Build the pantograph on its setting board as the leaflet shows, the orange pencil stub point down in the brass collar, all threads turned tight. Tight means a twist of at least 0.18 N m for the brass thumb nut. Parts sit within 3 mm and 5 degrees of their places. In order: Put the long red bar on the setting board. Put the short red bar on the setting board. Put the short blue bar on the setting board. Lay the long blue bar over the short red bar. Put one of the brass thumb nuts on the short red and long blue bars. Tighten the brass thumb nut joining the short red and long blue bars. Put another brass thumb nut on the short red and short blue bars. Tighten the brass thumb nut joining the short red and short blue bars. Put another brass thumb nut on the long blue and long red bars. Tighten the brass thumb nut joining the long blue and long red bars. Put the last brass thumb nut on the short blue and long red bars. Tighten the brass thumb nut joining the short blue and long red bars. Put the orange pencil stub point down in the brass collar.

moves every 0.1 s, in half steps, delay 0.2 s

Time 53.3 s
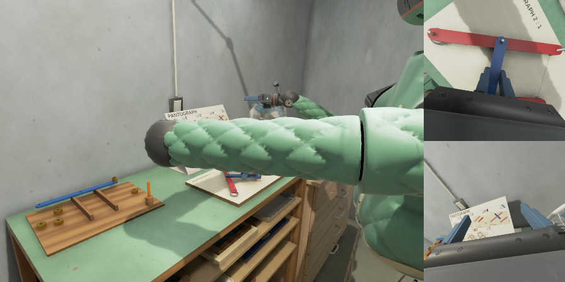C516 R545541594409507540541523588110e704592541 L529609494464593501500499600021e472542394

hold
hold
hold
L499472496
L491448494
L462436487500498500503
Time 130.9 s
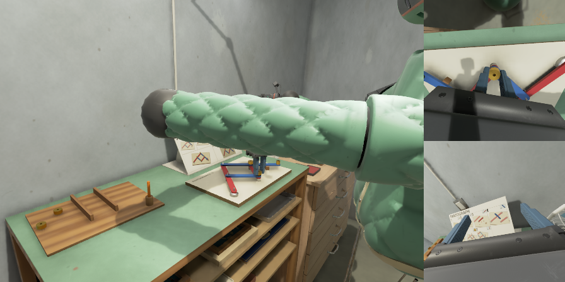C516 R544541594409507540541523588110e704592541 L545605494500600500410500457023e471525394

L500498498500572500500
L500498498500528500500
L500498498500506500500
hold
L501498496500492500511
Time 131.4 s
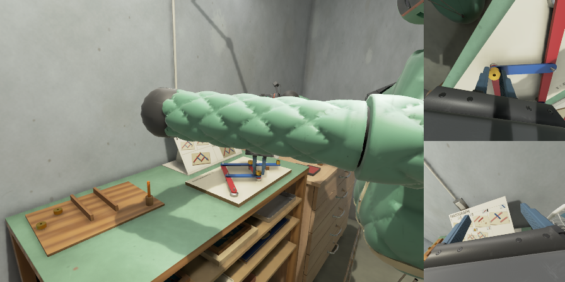C516 R544541594409507540541523588110e704591541 L545605494500600500404500528023e471525394

L501498496500454500500
L500498498500412500500
L500498498500388500500
L503498497500382500500e505504507
Re496498507 L503496497500380500500
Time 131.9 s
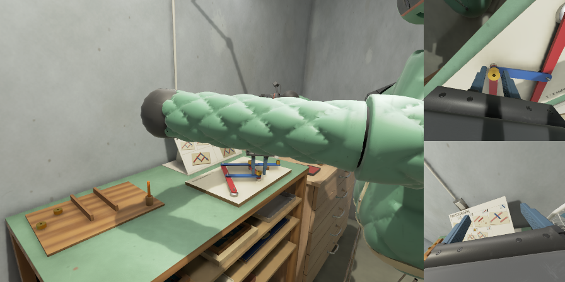C516 R544541594409507540541523588110e704592541 L545605494500600500400500498034e471525394

L502496498500384500500e503510507
Re498488502 L500494498500384500500
L501502494500382500500e501520504
L501498496500384500500
L500492500502382500500
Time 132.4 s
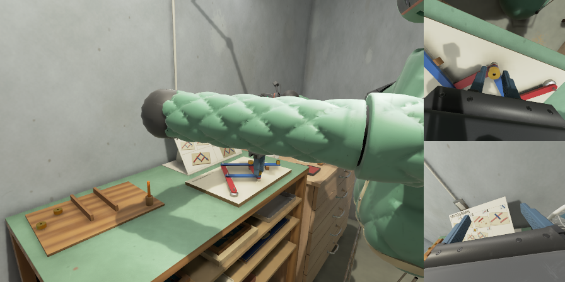C516 R545541594409507540541523588110e704591541 L545605494500600500452500412034e471526394

L502500498500382500500
L502498498500382500500e503508507
L503498497500382500500
L501496496500384500500
L500496498500384500500
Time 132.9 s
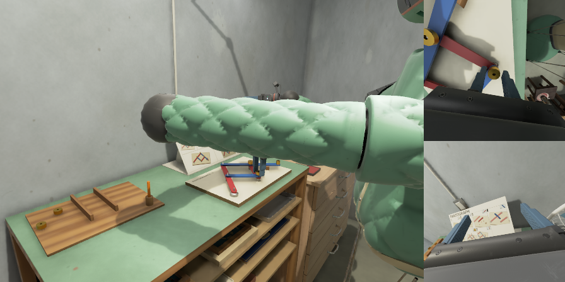C516 R544541594409507540541523588110e704591540 L545605494500600499552499414034e471527394

L500498498500382500500
L501498496500382502500
L501496496500382502500
L502498498500382502500
L502498498502384500500
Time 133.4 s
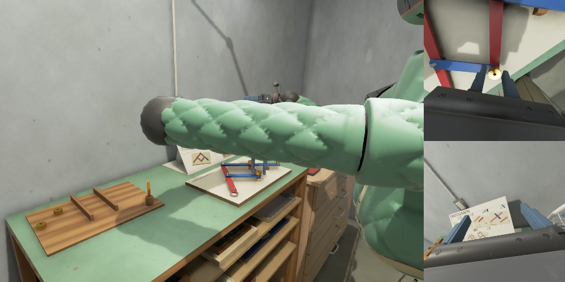C516 R544541594409507540541523588110e704592541 L545605494501600500600499500034e471529394

L500498498502382500500
L501496496500382500500e503510505
L501496496500384500500
L502498498500398500466
L502500498500476500500
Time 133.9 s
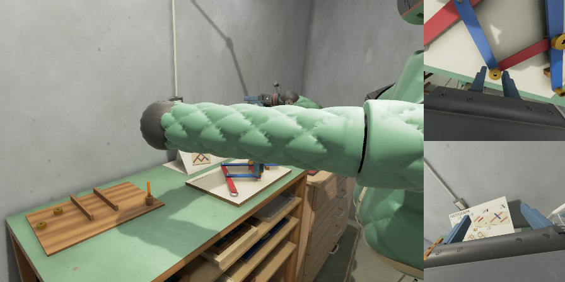C516 R544541594409507540541523588110e704592541 L545605494500600500550500586034e471532393

L502498498500558500500
L501496496500606500500
L501496496500618500500
L501496496500618500500
L501496496500618500500
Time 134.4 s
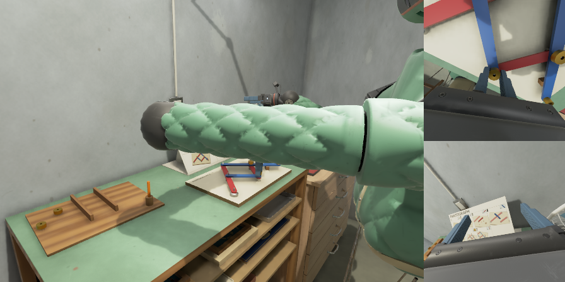C516 R544541594409507540541523588110e704591540 L545606494500600500549500587024e471532393

L501496496500618500500
L501496496500618500500
L501496496500618500500
L501496496500616500500
L499496496500620500500
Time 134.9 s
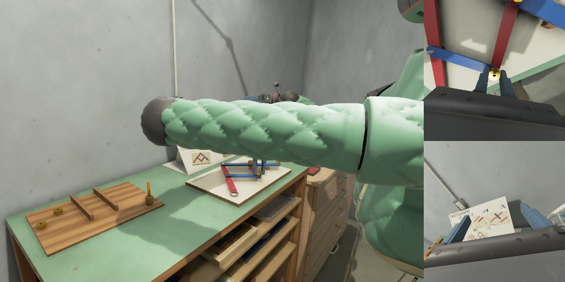C516 R544541594409507540541523588110e704591540 L545606494500600500600500501023e471529394

L499496496500620500500
L499496496500620500500
L499496496500618500500
L499496496500618500500
L499496496500618500500
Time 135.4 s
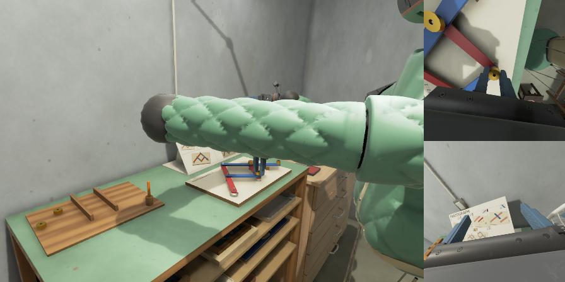C516 R545541594409507540541523588110e704591540 L545606494500600500552500414023e471528394

L500496498500618502500
L500496498500618502500
L498496498498618502500
L499496496500618500500
L499496496500620500500
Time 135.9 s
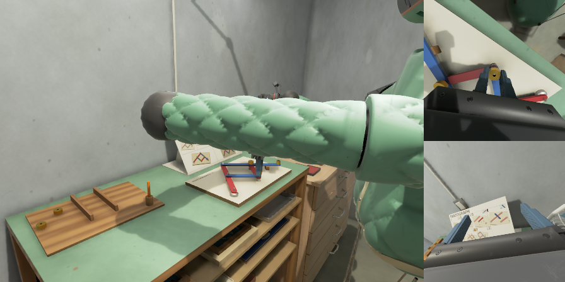C516 R544541594409507540541523588110e704591540 L545606494500600500452500412023e471526394

L501498496500618500500
L501498496500616502500
L501498496500610500500
L500496498500572500500
hold
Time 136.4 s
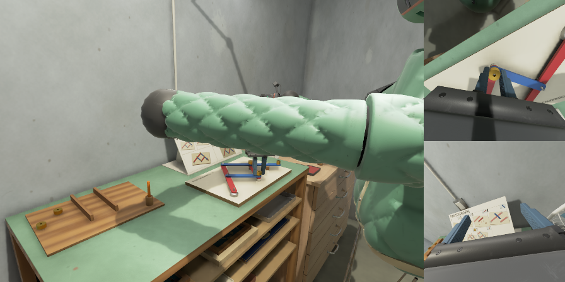C516 R544541594409507540541523588110e704591540 L545606494500600500400500497023e471525394

hold
L501496496500500500500
hold
L501496496500492500511
L501496496500454500500
L501496496500412500500
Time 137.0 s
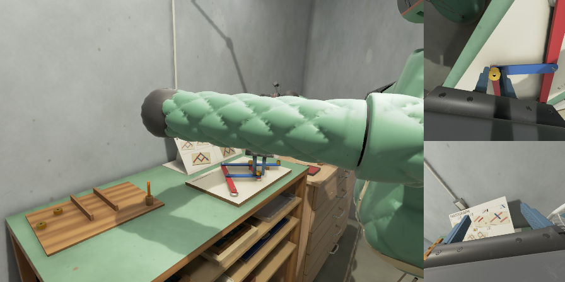C516 R544541594409507540541523588110e704591540 L545606494500600500404500528023e471525394

L500498498500388500500
L500498498500380500500
L500498498500380500500
L502496498500382500500
L502496498500384500500
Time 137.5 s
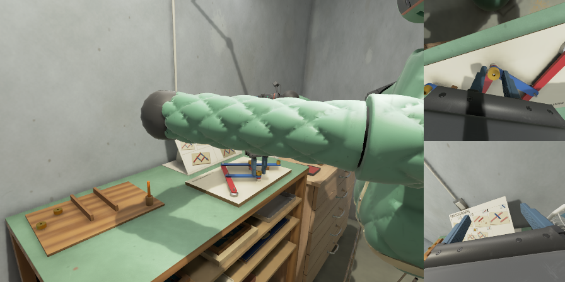C516 R544541594409507540541523588110e704591540 L545606494500600500409500458034e471526394

L503496497500384500500
L501498496500384500500
L501498496500382500500
L500498498500382500500e505510507
Re497496505 L502496498500384500500
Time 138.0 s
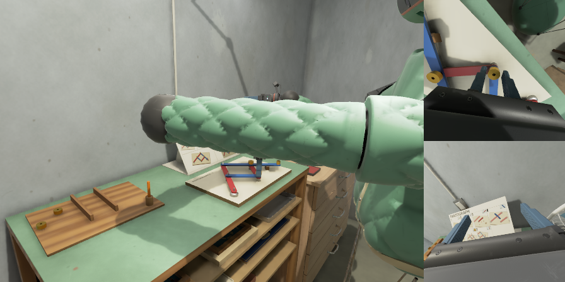C516 R545541594409507540541523588110e704591540 L545605494500600500490500400034e471528394

L502496498500384500500e505510507
Re496502507 L503500497500380500500
L500492498500380502500e505508507
L501500496500380500500e505516507
L500494498500382500500
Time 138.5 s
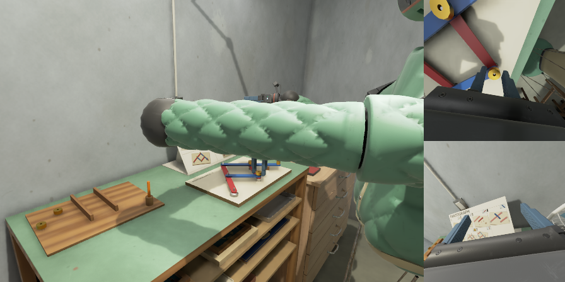C516 R544541594409507540541523588110e704590540 L545605494501600500581499441034e471530394

L501500496500380500500
L502496498500384500500
L502496498500380502500
L500496498500384502500
L500496498500382500500
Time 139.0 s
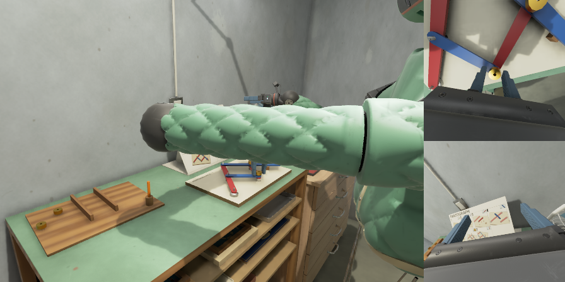C516 R544541594409507540541523588110e704591540 L545605494501600500591499541034e471533393

L501498496502384500500
L501498496500396500466
L503498497500474500500
L500496498500560500500
L502496498500608500500
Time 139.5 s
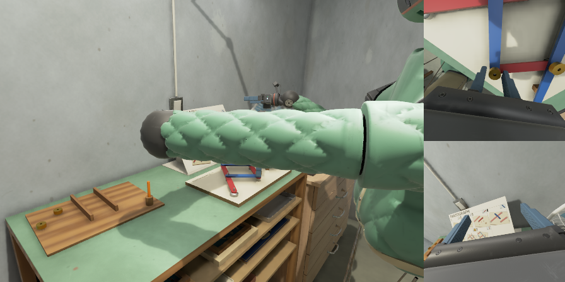C516 R544541594409507540541523588110e704591540 L545605494500600500514500599034e471537392

L500496498500618500500e504480511
L501496496500616500500
L501496496502618500500
L501496496500618500500
L501496496500618500500
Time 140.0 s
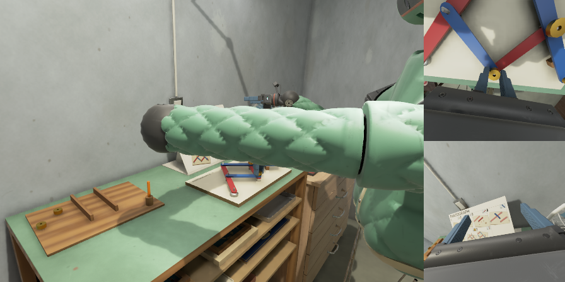C516 R545542594409507540541523588110e704592541 L545605494500600500580500560023e471533393

L501496496500618500500
L501496496500616500500
L499496496500620500500
L499496496500618500500
L499496496500616500500
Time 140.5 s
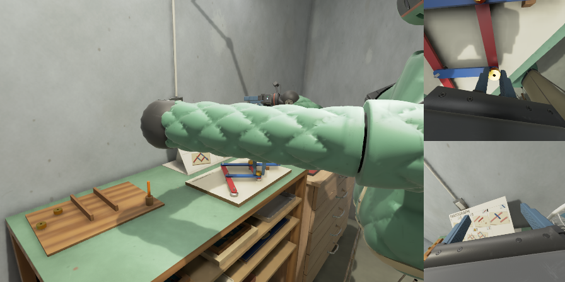C516 R545541594409507540541523588110e704592541 L545605494500600500596500472023e471531394

L499496496500616500500e506488512
L499498496500618502500
L499498496498618502500
L498496498498620502500
L498496498500616500500
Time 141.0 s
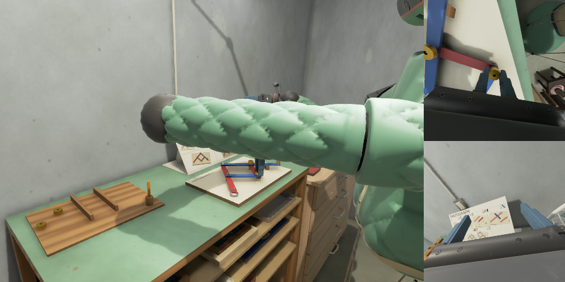C516 R545541594409507540541523588110e704592541 L545605494500600501514500401023e471528394

L498496498500616500500
L499498496500618500500
L498498498500616500500
L498496498500616500500
L500496498500618500500
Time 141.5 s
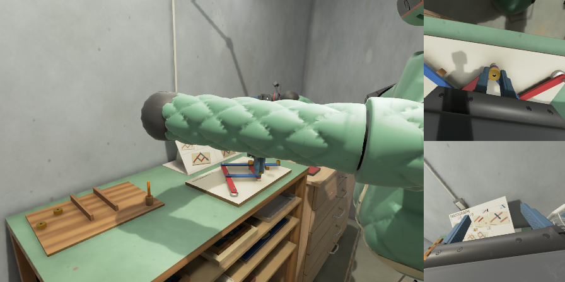C516 R544541594409507540541523588110e704592541 L545606494500600500421500439023e471526394

L500496498500610502500e504494509
L500498498500572502500
L501498496500530500500
L501500496
hold
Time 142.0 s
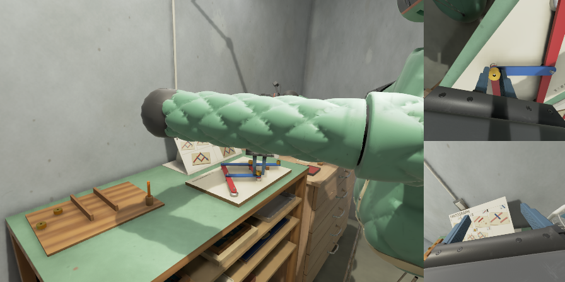C516 R544541594409507540541523588110e704590540 L545605494500600500403500526023e471524395

L500496498500492500511
L502496498500456500500
L500496498500414500500
L500496498502392500500
L501498496502386500500
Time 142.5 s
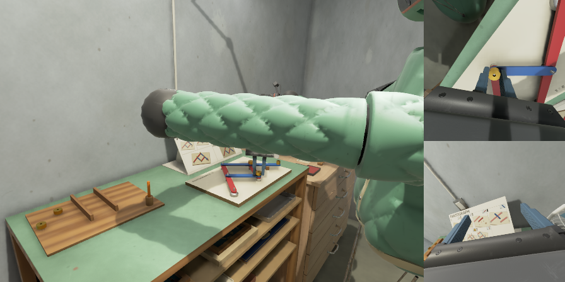C516 R544541594409507540541523588110e704591540 L545606494500600500401500517032e471525395

L503498497500388500500e503508507
L503498497500386500500
L502496498500388500500
L500496498500388500500
L500496498500386500500
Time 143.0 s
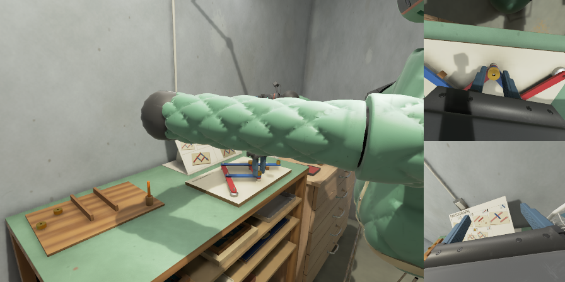C516 R544541594409507540541523588110e704591540 L545606494500600500431500428034e471526394

L501496496500386500500
L503496497500388500500
L502498498500386500500
L502498498500388500500
L500498498500386502500
